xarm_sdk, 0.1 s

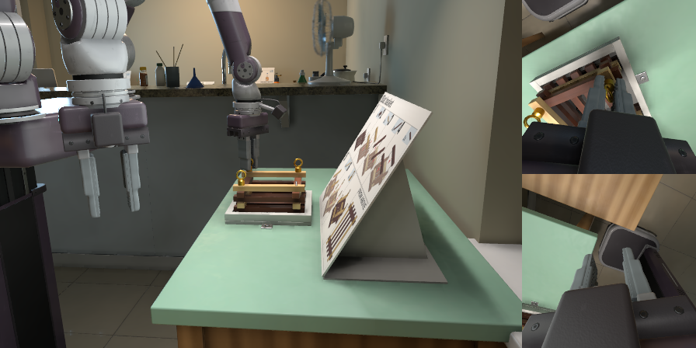R 307 -327 173, 1 -1 -100, -84 -54 -1, 36. L 387 207 99, -1 0 -100, 57 82 0, 14. Base. Camera 565 -816 338, -14 96 -25, 99 14 -2
right.set_servo_cartesian([306.9, -327.3, 172.9, -179.6, -0.7, -57.4])
right.set_gripper_position(322)
left.set_servo_cartesian([387.2, 206.5, 99.1, -179.8, -0.4, 145.0])
left.set_gripper_position(126)
base.move(0.0, 0.0, 0.0)

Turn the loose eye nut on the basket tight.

right.set_servo_cartesian([307.1, -327.3, 172.9, -179.6, -0.8, -57.4])
left.set_servo_cartesian([387.2, 206.4, 98.4, -179.5, -0.3, 118.2])
left.set_gripper_position(0)
